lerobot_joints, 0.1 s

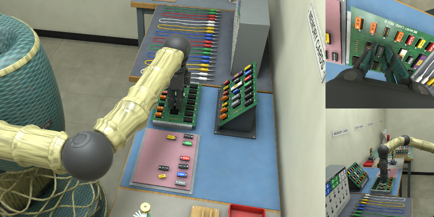R joints 104 -6 92 95 103 90 -102, 513 343 52, 0 0 -100, -40 92 0, 25. Torso joints 468. Camera 989 -457 911, -40 60 -69, 83 55 0
{"j1.pos": 103.7, "j2.pos": -5.5, "j3.pos": 92.3, "j4.pos": 95.3, "j5.pos": 103.4, "j6.pos": 89.5, "j7.pos": -102.5, "grip.pos": 22, "t1.pos": 468.3}

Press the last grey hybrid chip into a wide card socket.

{"j1.pos": 103.7, "j2.pos": -5.6, "j3.pos": 92.2, "j4.pos": 95.3, "j5.pos": 103.4, "j6.pos": 89.6, "j7.pos": -102.5, "grip.pos": 27, "t1.pos": 468.2}
